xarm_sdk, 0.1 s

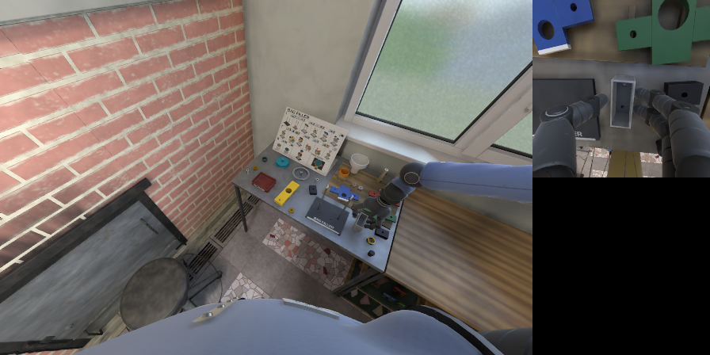R 575 -466 830, 6 7 -100, -58 -81 -9, 43, tips 0 -33 176, 15 32 178, -15 32 178. Base. Head 2 50. Camera 132 -7 1669, 64 3 -77, 4 -100 -1
arm.set_servo_cartesian([574.6, -465.6, 829.6, -174.6, -0.3, -35.8])
arm.set_gripper_position(238)
arm.move_thumb(0.0, -33.3, 176.5)
arm.move_index(15.2, 31.8, 178.0)
arm.move_middle(-15.2, 31.8, 178.0)
base.move(0.0, 0.0, 0.0)
head.move(2.0, 50.0)

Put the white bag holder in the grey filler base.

arm.set_servo_cartesian([574.8, -465.2, 829.6, -174.6, -0.3, -35.8])
arm.set_gripper_position(196)
arm.move_thumb(0.0, -28.8, 176.5)
arm.move_index(15.2, 27.3, 178.0)
arm.move_middle(-15.2, 27.3, 178.0)
